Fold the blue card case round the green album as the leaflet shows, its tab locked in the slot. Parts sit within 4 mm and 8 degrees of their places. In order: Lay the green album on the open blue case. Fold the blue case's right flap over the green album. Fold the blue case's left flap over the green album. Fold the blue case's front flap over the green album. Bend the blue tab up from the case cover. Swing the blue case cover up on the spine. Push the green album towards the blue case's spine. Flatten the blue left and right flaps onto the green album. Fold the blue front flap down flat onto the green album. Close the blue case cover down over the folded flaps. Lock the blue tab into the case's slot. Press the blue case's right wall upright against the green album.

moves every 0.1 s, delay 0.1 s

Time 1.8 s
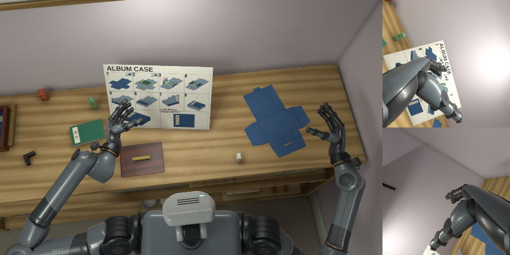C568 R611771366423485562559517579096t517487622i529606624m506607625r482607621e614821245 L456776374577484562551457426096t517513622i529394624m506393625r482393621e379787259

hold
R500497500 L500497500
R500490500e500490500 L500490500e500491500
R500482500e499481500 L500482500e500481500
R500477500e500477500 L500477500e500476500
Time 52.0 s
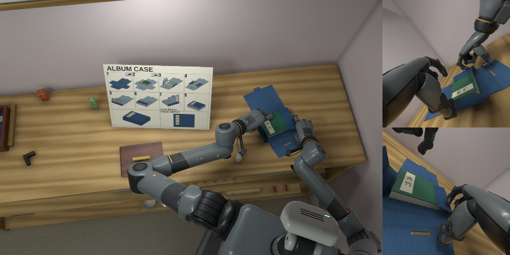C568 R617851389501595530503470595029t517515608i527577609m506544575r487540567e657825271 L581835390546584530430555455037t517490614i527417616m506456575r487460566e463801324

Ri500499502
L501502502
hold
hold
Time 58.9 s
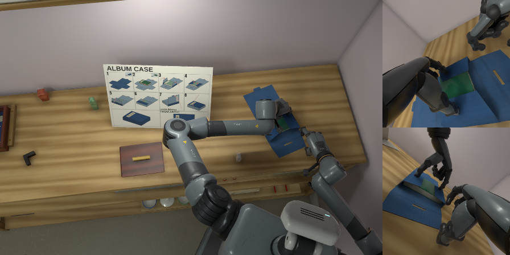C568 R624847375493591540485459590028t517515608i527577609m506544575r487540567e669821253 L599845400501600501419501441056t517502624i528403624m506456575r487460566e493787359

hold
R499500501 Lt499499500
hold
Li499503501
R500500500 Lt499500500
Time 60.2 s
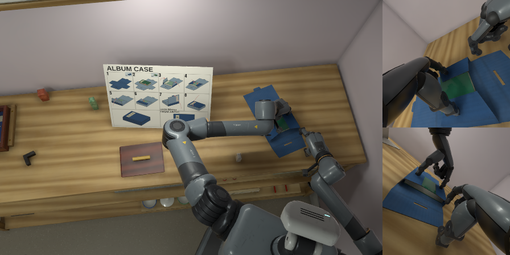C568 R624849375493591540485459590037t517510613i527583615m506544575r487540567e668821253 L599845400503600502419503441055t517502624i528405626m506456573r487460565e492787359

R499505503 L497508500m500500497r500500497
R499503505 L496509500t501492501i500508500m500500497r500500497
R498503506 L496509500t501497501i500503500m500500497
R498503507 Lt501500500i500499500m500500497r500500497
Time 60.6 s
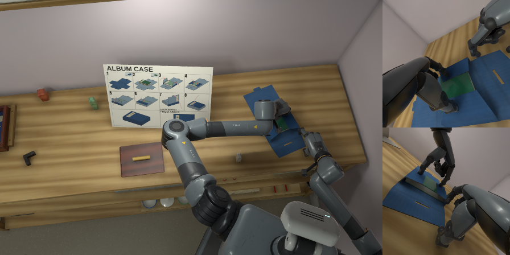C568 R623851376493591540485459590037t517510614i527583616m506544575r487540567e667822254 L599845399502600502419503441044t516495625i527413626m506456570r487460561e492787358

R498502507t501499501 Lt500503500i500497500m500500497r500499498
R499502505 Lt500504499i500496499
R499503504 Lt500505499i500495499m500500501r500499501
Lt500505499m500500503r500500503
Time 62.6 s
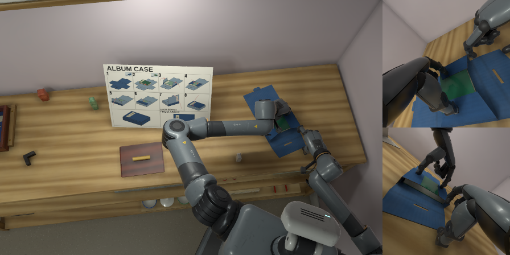C568 R622850378493592540485460590038t517509615i527583616m506544575r487540567e667822256 L599845399501600501419502441052t516499624i528406625m506456574r487459565e492786359

hold
hold
Lt501499500i500503500m500500499r500500499
Lt502497500i500504500m500500497r500500498
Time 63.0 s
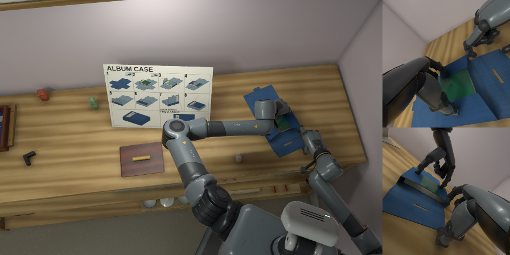C568 R622850378493592540485460590038t517509615i527583616m506544575r487540567e667822256 L599845399501600501419502441054t515501624i528405625m506456574r487459566e492786359

Lt502496500i500505500r500500497
Lt502497501i500503501m500500497r500500497
Lt501498501m500500498
Lt501499500i500501500m500500499
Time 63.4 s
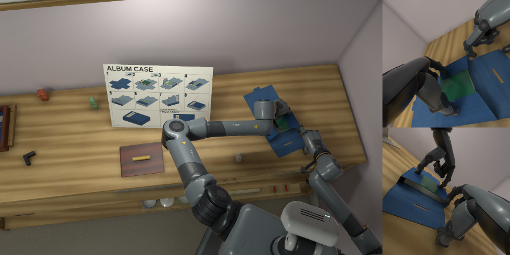C568 R622850378493592540485460590038t517509615i527583616m506544575r487540567e667822256 L599845399502600501419502441053t516501624i528406625m506456570r487459563e492786359

R499503503t502503500 Lt501500500i500500499m500500501r500500501
R499501503501499500500 L499508500500499500500t501498500i500502500m500500501r500500501
R499498503 Lt501499500i500501500
R499494503502500501500 L498508500500500500500
R498488503504500501500e501499499 Lt502500500
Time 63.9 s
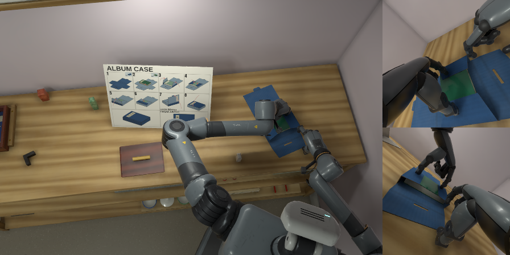C568 R622850378493592540483460590038t517509615i527583616m506544575r487540567e668822256 L599845399502600501420502440054t515501623i528407625m506456571r487459563e492787359

R498484504505500501500 Li500500501m500500501
R497482506505500501500t502504500 Lr500500501
R496482508505500501500t502505499 Lm500500502
R495483509505500502500 Li500500499r500500502
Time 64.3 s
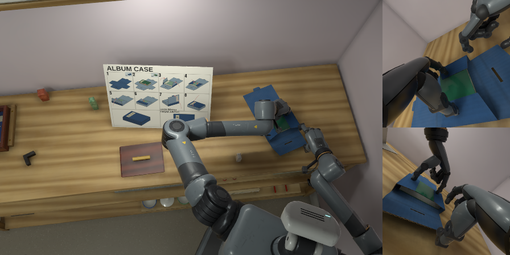C568 R622844379492589545484455588039t517508615i527583616m506544575r487540567e668821256 L599845399502600502420502441054t515501623i528406626m506456571r487459563e492787359

R495485511506500502500 Lt501501500
R495487512505501501500 Lm500500501
R495489512505501501500t501503500
R495492511504500501500
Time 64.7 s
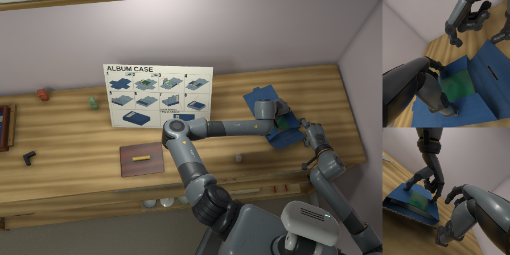C568 R620837383491586551485448584036t518511614i527583616m506544575r487540567e666822258 L599845400501600501420502441055t515502623i528405625m506456573r487459565e492786359

R496495509503500501500
R499497505
R502497499499500500500t500501500
R505499493497500499500
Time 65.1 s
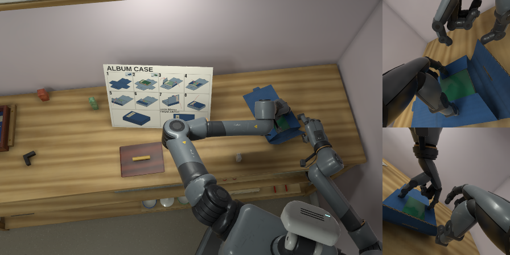C568 R619833386490583554485445582035t518512614i527583616m506544575r487540567e665823260 L599845400501600501420502441055t515502623i528405625m506456573r487459565e492786359

R507503487497500499500t500500501
R508511483497500500500t499498500
R508518484497500500500
R506523487t499498500 Lr500500501
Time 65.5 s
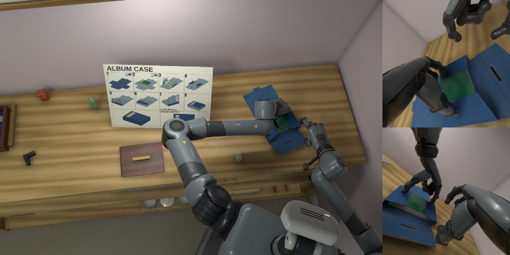C568 R621835380491586551484448584035t518512615i527583616m506544575r487540567e668821256 L599845400501600501419502441055t515502623i528405625m506456573r487459565e492786359

R504524491
R503524495
R502520500
R501514502
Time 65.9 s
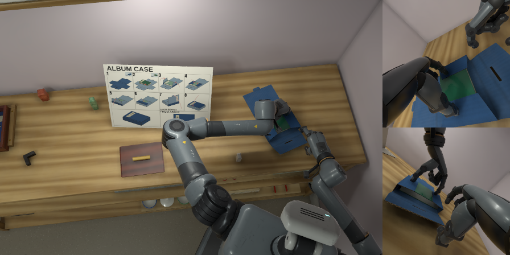C568 R623845376491586549485450585037t517510615i527583616m506544575r487540567e666824250 L599845400501600501419502441055t515502623i528405625m506456573r487459566e492786359

R500506502
hold
hold
R495498509
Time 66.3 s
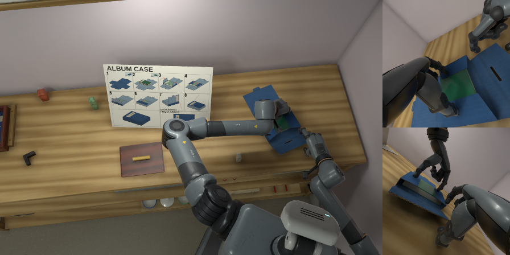C568 R624848376491586549485450585037t517510615i527583616m506544575r487540567e665825249 L599845400501600501419502441055t515502623i528405625m506456573r487459566e492786359

R490495516502500500500
R492491515
R496488510502500501500
R496484509503500501500e502496509
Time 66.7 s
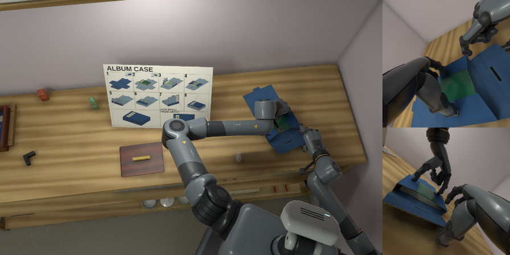C568 R621846381491586551485448584037t517510615i527583616m506544575r487540567e663826254 L599845400501600501419502441055t515502623i528405625m506456573r487459566e492786359

R495482511e502496512
R495484513502500500500e499498513
R494487513502500500500
R497492508
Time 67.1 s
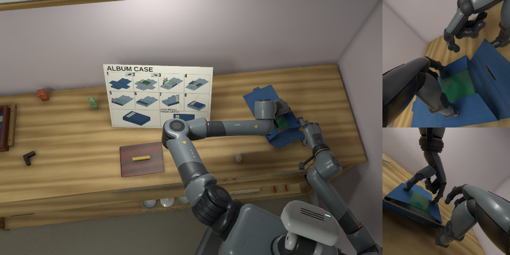C568 R619839385490584554485445582038t517509615i527583616m506544575r487540567e663825259 L599845400501600501419502441055t515503623i528405625m506456573r487459566e492786359

hold
Rt501502499
hold
R500500502501500501500t501499503i500503504
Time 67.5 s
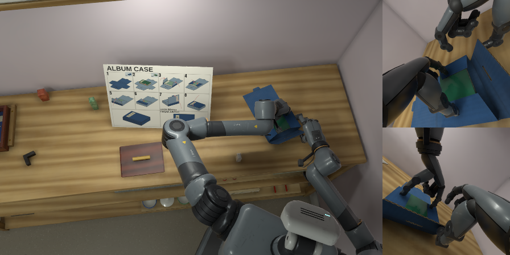C568 R618837387490583555485445582038t517508615i527583616m506544575r487540567e663824261 L599845400501600501419502441055t515503623i528405625m506456573r487459566e492786359

R499496506503504501500t500494509i500508509
R497492511505509500500t501488509i501510508
R496491514505511500500t501487506i501512506
R496490516506511500500t502488501i501511501
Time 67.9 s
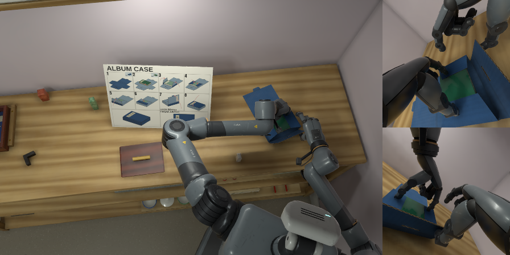C568 R618835389493581559491441580050t517501622i528591624m506544575r487540567e657828261 L599845400501600501419502441056t515503623i528405625m506456573r487459566e492786359

R495493516506510500500t503493499i501509499
R495495515506511500500t502496499i500505498
R497498513506511500500e471508507
R498500511507511500500e481504506
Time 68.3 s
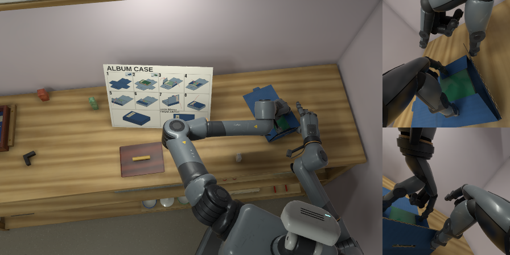C568 R616831396503576565503435576068t518488622i529601625m506544575r487540567e642834265 L599845400501600501419502441056t515503623i528405625m506456573r487459566e492786359

R498502508507511499500e487502506
R499503506506510499500e491501506
R500504506506510499500e495499507
R501506506506511498500t501503501e499497509
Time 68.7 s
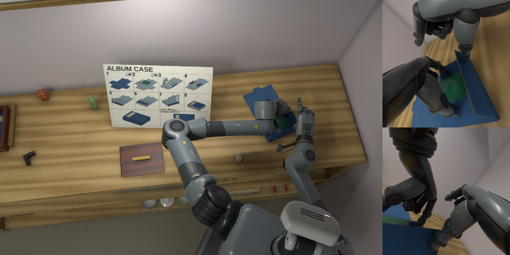C568 R616830399514569571514428568071t517485621i529601625m506544575r487540567e637835268 L599845400501600501420502441056t515503623i528405625m506456573r487459566e492787359

R501507505506511498500e502496510
R503506504506510498500t501504501e504495511
R503506504505506498500t501506502e507494509
R503507505t501506502e508495506
